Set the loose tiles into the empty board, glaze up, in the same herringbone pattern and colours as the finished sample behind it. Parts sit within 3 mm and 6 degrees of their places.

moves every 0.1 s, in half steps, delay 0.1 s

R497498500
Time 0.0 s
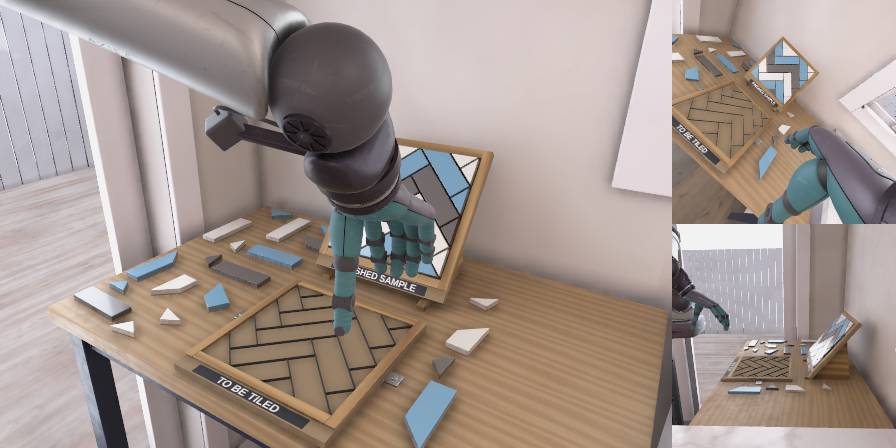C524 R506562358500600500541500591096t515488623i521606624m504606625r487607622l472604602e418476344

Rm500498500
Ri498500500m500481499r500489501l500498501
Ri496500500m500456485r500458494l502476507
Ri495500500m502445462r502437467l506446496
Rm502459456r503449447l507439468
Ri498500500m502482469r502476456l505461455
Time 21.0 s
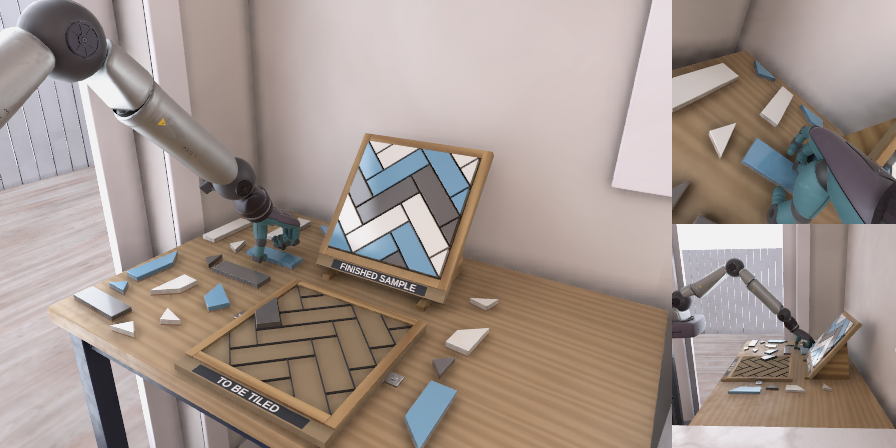C524 R466622493500600500555500584030t516515607i516578607m506543574r490541566l479539560e414508418

hold
hold
Rt501505499i501495500
hold
Rt501505499i501495500
Rt500504500i500495500
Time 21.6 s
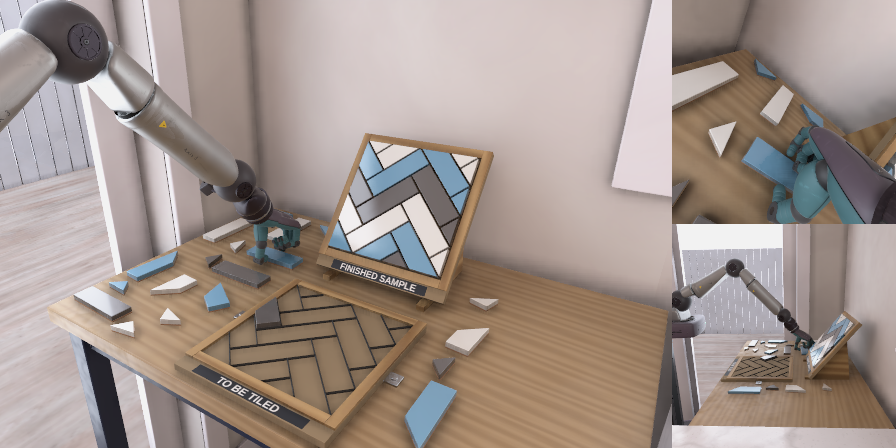C524 R466622493500600500555500584024t517520606i517574607m506543574r490541566l479539560e415509418

Ri500495500
Rt500497500i499500500
Rt500500499i500498499m500500499l500500499
Rt500504499i501495498m500500497r500500497l501500498
Rt500507499i501493498l501500497
Ri501494498m500500497r500500497
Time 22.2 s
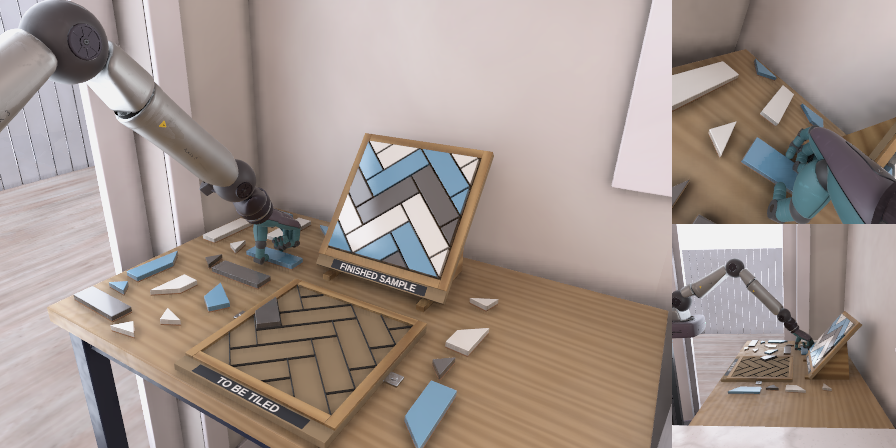C524 R466622493500600500555500584021t516521606i517570607m506544573r490541565l479539559e415509418

R500494497t501508498i501492497m500500497r500500497l501500497
R500486497m500500497r500500497
R501472496m500500497r500500497l500500498
R503454492500498500500m500500497r500500497l500500498
R509442477500492500500
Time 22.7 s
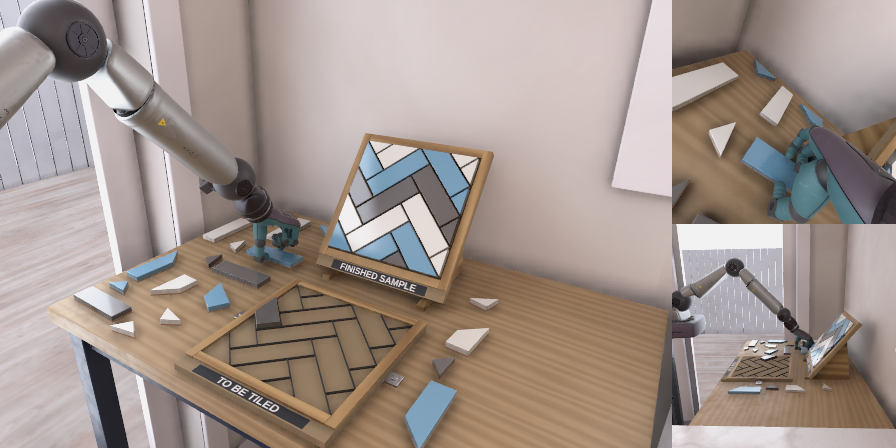C524 R466621493500600500555500584020t517521607i517570607m506544568r490540560l479539555e414508417

R519436452500482500500m500500497r500501497l500501498
R534442421502470501500
R548452392502458501500
R557466369502450501500m500501498r499501499l500501499
R563476353502444501500e617504326
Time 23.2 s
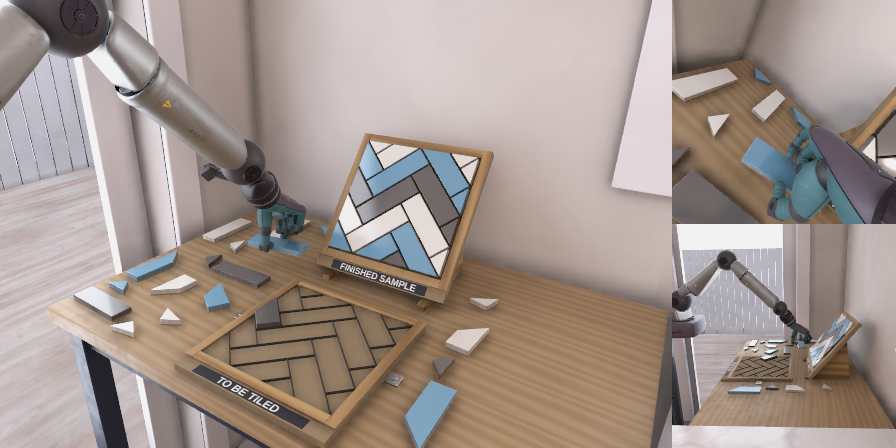C524 R470610483500600500543500590020t517522607i517570607m506544564r491541557l479540552e424499402

R567486344502440501500e603522328
R568494340502438501500e587536341
R569504342503438502500e571546359
R563514351502442504500t499508497r500501499l500501499e558554381
R551524377500452503500
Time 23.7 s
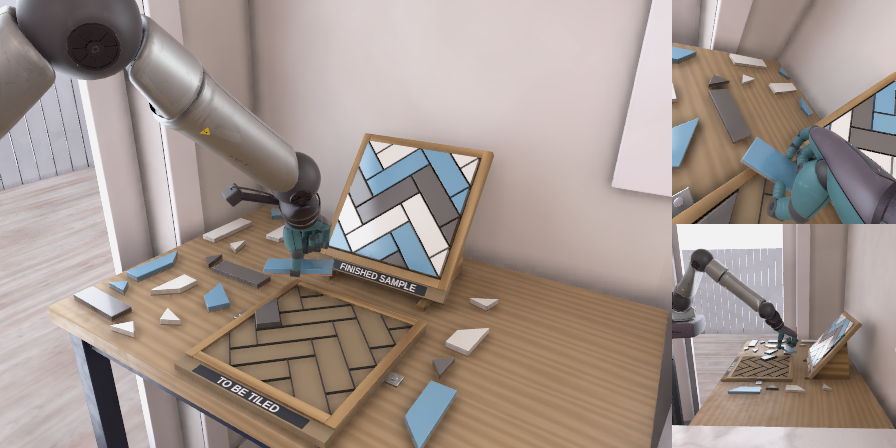C524 R483608452500600500503500600021t517522607i517570607m506545563r490542556l478541551e444502369

R536532412500466503500
R520528448500480500500
R509518474500490500500
hold
hold
